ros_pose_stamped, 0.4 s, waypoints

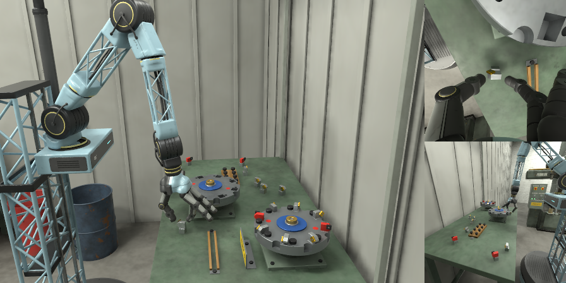R 509 -181 918, 10 -3 -99, 96 -28 10, 40, tips 0 -33 176, 30 124 157, 0 31 178, -30 125 156. Base. Camera 631 -1371 1595, 0 95 -31, 100 -1 -3
pose: {position: {x: 0.5090, y: -0.1814, z: 0.9177}, orientation: {x: 0.799, y: 0.600, z: 0.029, w: 0.041}}
gripper: {position: 0.0402}
thumb: {thumb_x: 0.0000, thumb_y: -0.0328, thumb_z: 0.1758}
index: {index_x: 0.0303, index_y: 0.1244, index_z: 0.1574}
middle: {middle_x: 0.0000, middle_y: 0.0308, middle_z: 0.1777}
ring: {ring_x: -0.0303, ring_y: 0.1246, ring_z: 0.1565}
base: {forward: 0.0000, left: 0.0000, turn_left: 0.000}

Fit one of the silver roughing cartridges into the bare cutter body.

pose: {position: {x: 0.5078, y: -0.1828, z: 0.8963}, orientation: {x: 0.799, y: 0.599, z: 0.030, w: 0.041}}
gripper: {position: 0.0297}
thumb: {thumb_x: 0.0000, thumb_y: -0.0263, thumb_z: 0.1758}
index: {index_x: 0.0303, index_y: 0.1245, index_z: 0.1572}
middle: {middle_x: 0.0000, middle_y: 0.0257, middle_z: 0.1777}
ring: {ring_x: -0.0303, ring_y: 0.1247, ring_z: 0.1564}
